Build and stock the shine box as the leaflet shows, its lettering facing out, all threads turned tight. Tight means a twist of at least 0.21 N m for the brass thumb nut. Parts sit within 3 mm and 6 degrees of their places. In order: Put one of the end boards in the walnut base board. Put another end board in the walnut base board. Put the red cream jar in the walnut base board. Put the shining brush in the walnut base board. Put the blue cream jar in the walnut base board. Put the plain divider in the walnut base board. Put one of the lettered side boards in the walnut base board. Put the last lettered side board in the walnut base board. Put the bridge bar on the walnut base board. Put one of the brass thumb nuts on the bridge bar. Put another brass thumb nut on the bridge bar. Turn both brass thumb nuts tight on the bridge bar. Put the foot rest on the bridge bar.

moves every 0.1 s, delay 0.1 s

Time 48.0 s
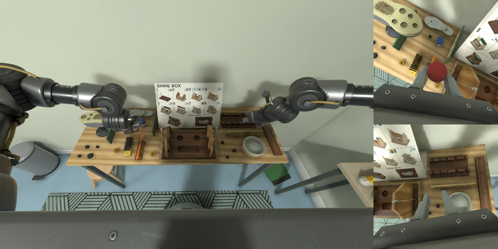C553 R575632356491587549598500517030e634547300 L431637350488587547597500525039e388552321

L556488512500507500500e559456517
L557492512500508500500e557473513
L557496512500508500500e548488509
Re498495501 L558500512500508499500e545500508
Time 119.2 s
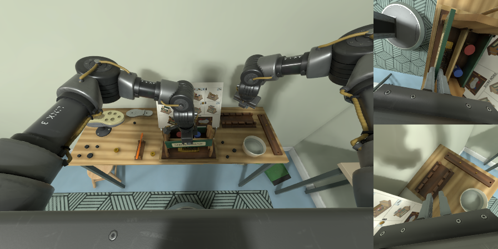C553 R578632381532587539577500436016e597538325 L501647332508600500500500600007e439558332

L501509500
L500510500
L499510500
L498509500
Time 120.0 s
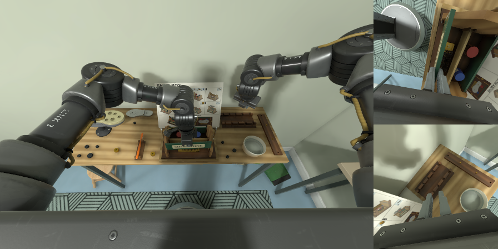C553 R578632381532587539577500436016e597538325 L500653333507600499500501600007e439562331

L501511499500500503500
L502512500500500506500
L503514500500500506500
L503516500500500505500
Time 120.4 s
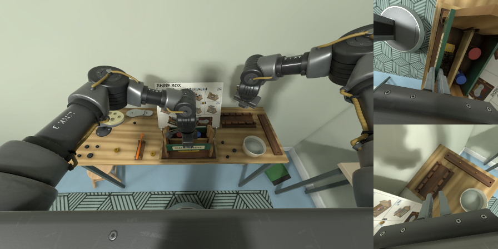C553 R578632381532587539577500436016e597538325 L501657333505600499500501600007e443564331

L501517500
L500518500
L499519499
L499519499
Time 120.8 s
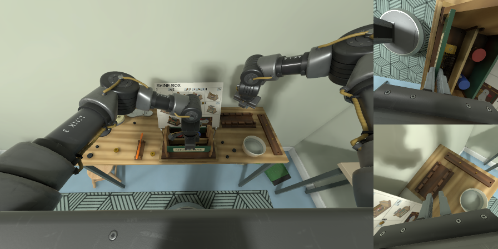C553 R578632381532587539577500436016e596538325 L501664333499600499500501600007e448568329

L500519500
L500518500
L500515500
L500511500
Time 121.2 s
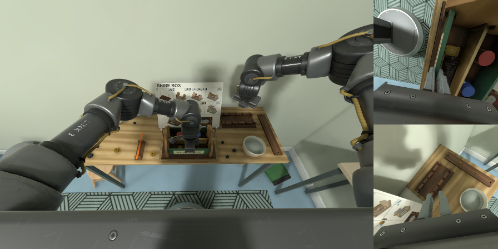C553 R578632381532587539577500436016e597538325 L501671332499600499499501600007e449573328

L500509499
L500507500
hold
hold
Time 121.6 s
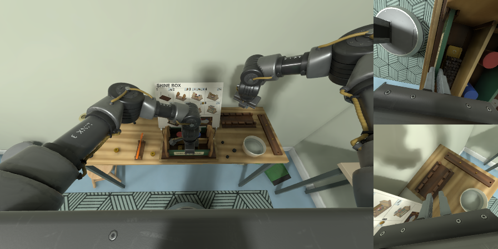C553 R578632381532587539577500436016e597538325 L501674333499600499500501600007e450576327

hold
L500504500500500500510
L500504500500500500509
hold
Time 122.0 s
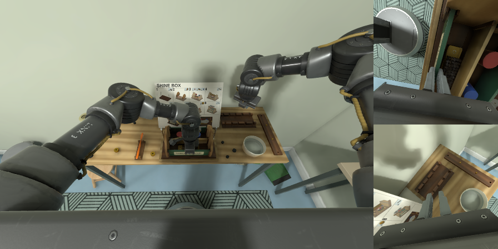C553 R578632381532587539577500436016e597538325 L501674333499600499500501600007e450576328

hold
hold
hold
hold
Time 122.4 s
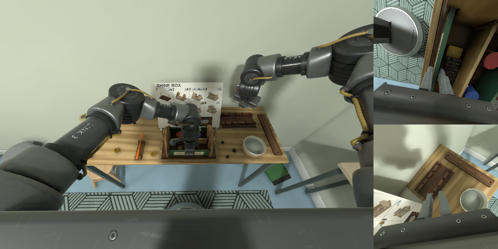C553 R578632381532587538577500436016e597538325 L501675332499600499500501600016e450576327

hold
hold
R504504499500498500540 L499496500
R509508498500497500540 L499489500
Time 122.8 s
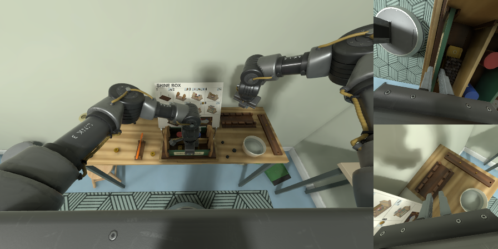C553 R578632381532587539577500436016e597538325 L501675332499600499500501600016e450576327

R518514495500494500540e525511491 L500478500e497479505
R527520493500491499540e536516485 L499469500500501501500
R535527491501488500540e545520479 L493462502500505502500
R540531490501487500500e549523473 L486459503500509503500
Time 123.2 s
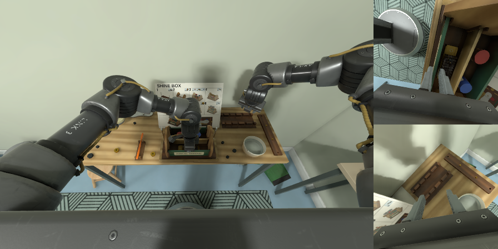C553 R585637379529586541582500442053e606543322 L501667332499600499500501600016e449570329

R542532490501486500500e550523467 L475458506500516505500e487454507
R542531490501485500500e548523464 L465460509501522506500e485447506
R542531489501485500500e545523461 L457462511502527508500e481447503
R542531489501485500500 L454465511503528508500e477455500
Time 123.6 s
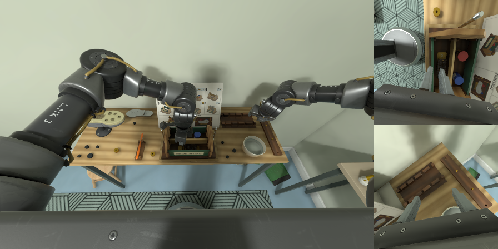C553 R603651375520586547592499461078e624553310 L490648336492600502525500597016e443554331

R542532489501485500500e533520463 L453469512503529508500e475460498
R542532489501485500500e528520465 L453475513504530508500e474463496
R542532490501486500500 L453480514505530508500e471469495
R541531490501486501500 L453483514506530507500
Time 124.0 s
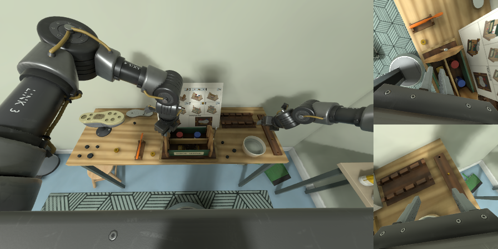C553 R618661371512586550597499478078e636562296 L474637340485598511557500582016e433538331

R537528490501487501500e512516478 L454485514507530506500
R531524491501488500500e509516482 L454487515507531506500
R522517494501492500500 L455491514508531505500e447492488
R514511496501495500500 L454496515508531504500
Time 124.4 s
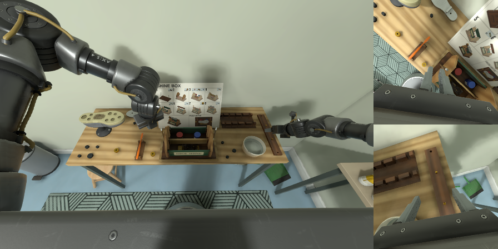C553 R634673366502585552600500497078e641569288 L453630347485595529588500547016e418530329

R506506498 L455502514509531502500
L456507514509530502500
L460508512508528501500
L466508510507524500500
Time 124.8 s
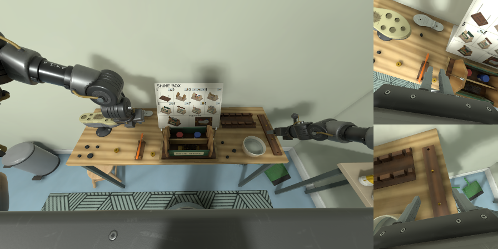C553 R637675366500585553600500500078e641571286 L436631352497590544600500507016e391533320

L476506507506518500500
R501501500 L486504505504512500500
L494502503
hold
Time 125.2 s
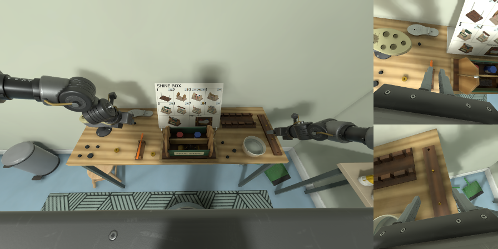C553 R637675366500585553600500500078e642571287 L427632355508587549599500484016e371540308

hold
hold
hold
R499505503
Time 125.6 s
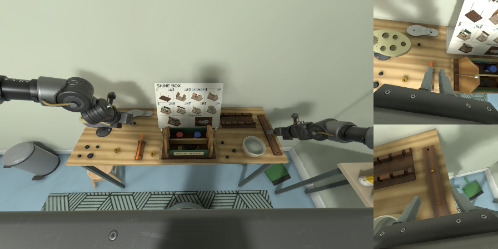C553 R637675366500585553600500500078e641571286 L427632355508587549599500484016e369541307

R500512507
R500521512
R500527516
R500528516
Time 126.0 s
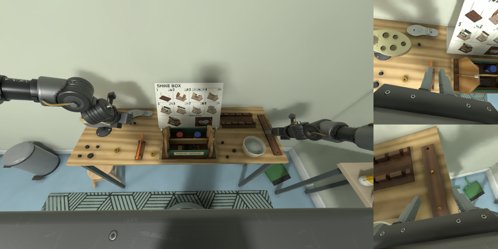C553 R637679368500585553600500500078e638575290 L427632355508587549599500484016e369541307

R500524514
R500516510
R500509506501500500500
hold
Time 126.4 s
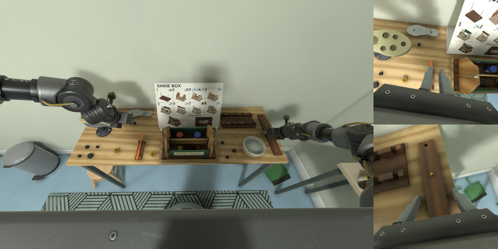C553 R637689374500585553600500500078e631584295 L427632355508587549599500484016e369541307

hold
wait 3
R500502500500500500460
R500502500500500500460
R500501500500500500460
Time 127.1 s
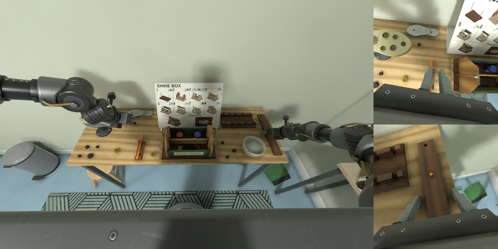C553 R637689374500585553600500500078e630585295 L427632355508587549599500484016e369541307

hold
R501501500500500500460
R500501500500500500460
R500501500500500500490
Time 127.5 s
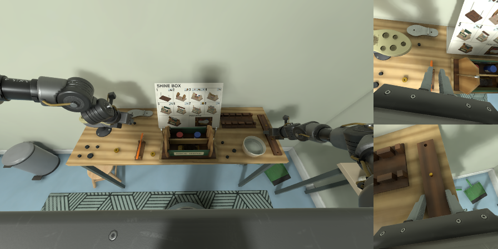C553 R637689374500585553600500500048e630585295 L427632355508587549599500484016e369541307

R500501500500500500490
R500499500500500500490
R500494500
R500484501500499500500
R499474500
R493465499500497500500
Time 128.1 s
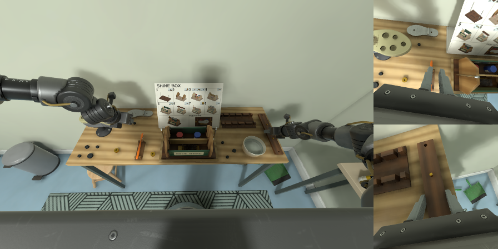C553 R637685374500585553600500501048e631582295 L427632355508587549599500484016e369541307

R483461497500495500500
R471462496500491500500
R460465495500487500500
R452468494500484500500e508473497
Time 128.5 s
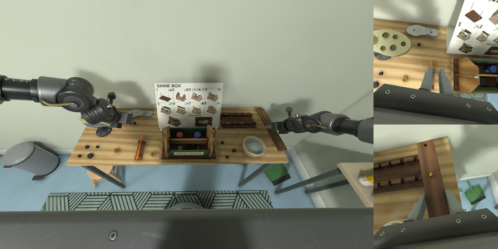C553 R629670373496585553600499509048e638571291 L427632355508587549599500484016e369541307

R448469493500483501500e505476500
R447470492500483501500e504477499
R446470491500482500500
R444472491500481500500
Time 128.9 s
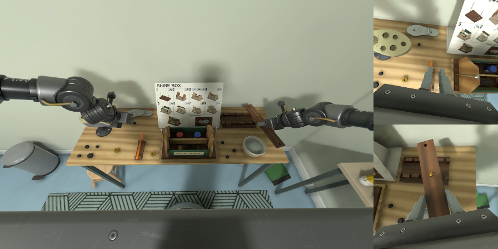C553 R609657370483584551595500532048e641561290 L427632355508587549599500484016e369540307

R444474492499482500500
R443478492499482501500
R442481491500481500500e488485517
R441483490500480500500
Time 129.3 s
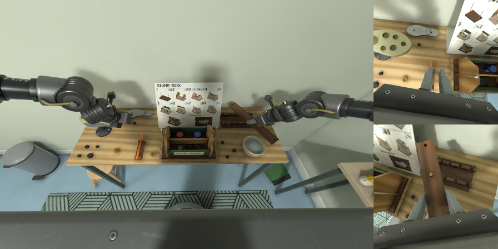C553 R586647367471585545584500554048e639555294 L427632355508587549599500484016e369540307

R441483490500480500500
R441483489500481501500
R441483489500481501500
R441484489500480500500
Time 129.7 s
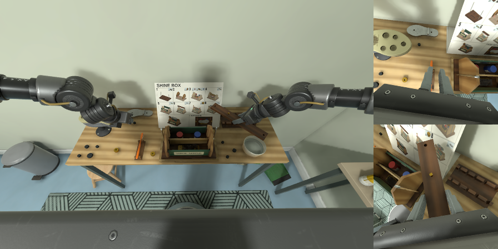C553 R566640364462585537569499573048e632551302 L427631355508587549599500484016e369540307

R441485490500480500500e469486527
R441488489500480500500e466488527
R440492489500481500500e463490527
R441497488500481500500e461493526
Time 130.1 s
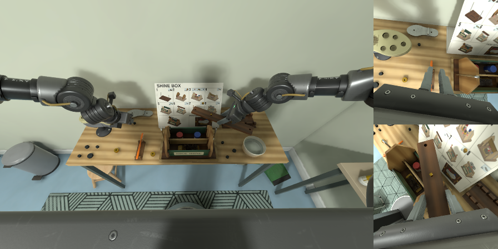C553 R539634359453585523543499590048e621547312 L427632355508587549599500484016e369541307

R441499489500480501500
R442501489500480501500
R443503489500481500500
R449505490500483500500
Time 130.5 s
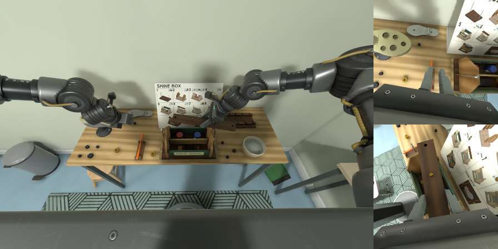C553 R515635355448585510517499599048e604547323 L427633355508587549599500484016e369541307

R460509492500487500500
R474512494500491500500
R487512497
R496509499500498501500
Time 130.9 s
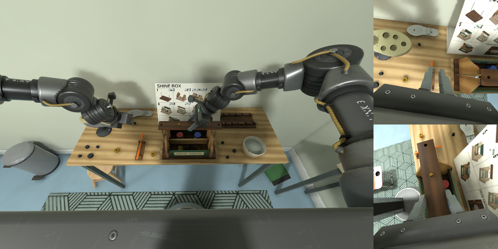C553 R501638352448585500500500600048e589550329 L427633355508587549599500484016e370541307

hold
hold
hold
hold
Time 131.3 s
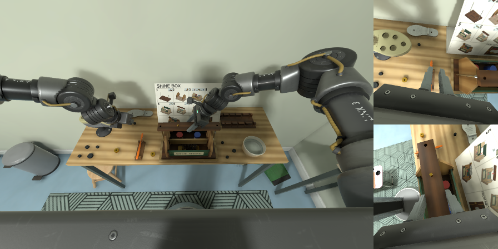C553 R500640352447585500499500600048e587552329 L427633355508587549599500484016e369541307

hold
hold
hold
R501502500
R500503500
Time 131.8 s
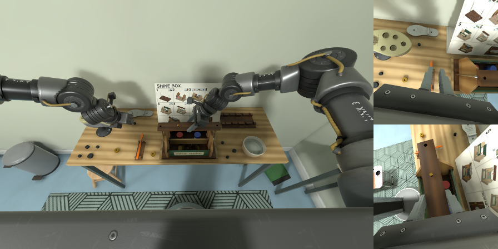C553 R500640352447585500499500600048e587552329 L427633355508587549599500484016e369541307

R500505500
R500505500
R501506500
R501505500
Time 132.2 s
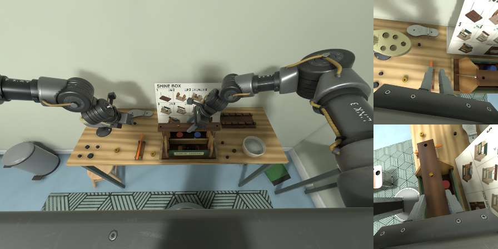C553 R500641352447585500499500600048e587553329 L427633355508587549599500484016e369541307

R500505500
R500504500
R500504500
R500503500
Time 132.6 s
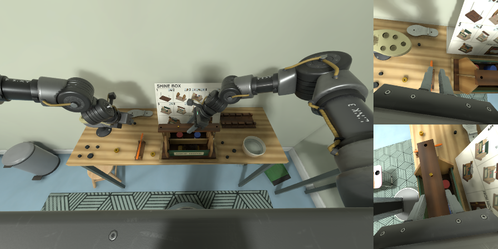C553 R500643352447585500499500600048e587554329 L427633355508587549599500484016e369541307

R500503499
hold
hold
R500500500
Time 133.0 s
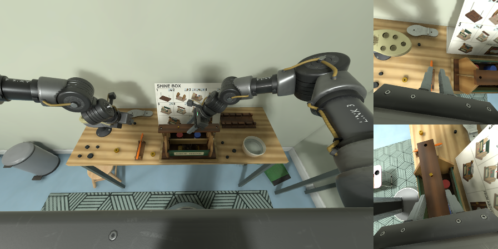C553 R500644352447585500499500600048e587555329 L427633355508587549599500484016e369541307

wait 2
R500504500
R500508500
R501509500
R501506501
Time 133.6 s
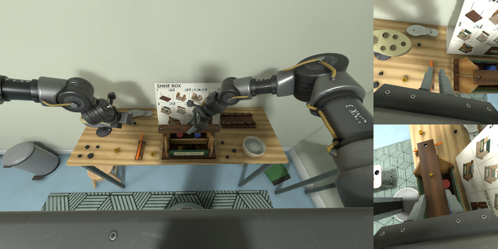C553 R500645352447585500499500600048e586556329 L427633355508587549599500484016e369541307

R501503501
R501502500
R501501499
R501501498
